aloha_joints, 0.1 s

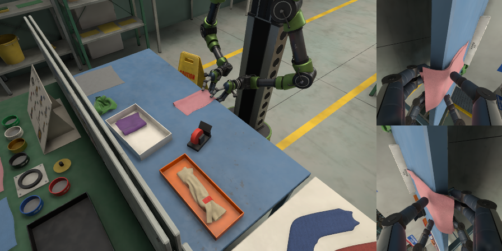R joints -72 -34 105 -110 -68 -58, 345 -37 -5, 84 24 -49, -50 0 -87, 43, tips 0 -30 145, 12 30 146, -12 30 146. L joints -70 -35 105 -113 -65 -55, 347 49 -5, 84 -24 -48, 50 0 87, 43, tips 0 30 145, 12 -30 146, -12 -30 146. Torso joints 578. Base. Camera 1140 888 944, -40 -57 -72, -80 60 -3
[-1.218, -0.613, 1.841, -1.965, -1.143, -0.965, 0.34, 0.000, 0.030, 0.145, 0.012, -0.030, 0.146, -0.012, -0.030, 0.146, -1.264, -0.585, 1.832, -1.929, -1.179, -1.007, 0.34, 0.000, -0.030, 0.145, 0.012, 0.030, 0.146, -0.012, 0.030, 0.146, 0.578, 0.000, 0.000, 0.000]

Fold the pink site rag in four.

[-1.249, -0.620, 1.852, -1.948, -1.168, -0.982, 0.31, 0.000, 0.028, 0.145, 0.012, -0.028, 0.146, -0.012, -0.028, 0.146, -1.295, -0.589, 1.842, -1.913, -1.205, -1.024, 0.31, 0.000, -0.027, 0.145, 0.012, 0.028, 0.146, -0.012, 0.028, 0.146, 0.578, 0.000, 0.000, 0.000]
